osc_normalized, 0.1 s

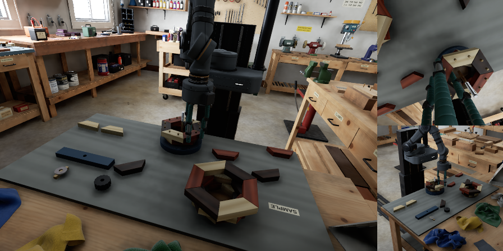R 450 -5 90, 0 0 -100, 40 -91 0, 52. Base. Camera 1058 161 459, -85 -26 -47, -33 94 8

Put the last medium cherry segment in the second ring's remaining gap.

[0.000, 0.001, 0.016, 0.000, 0.000, 0.000, 0.33, 0.000, 0.000, 0.000]
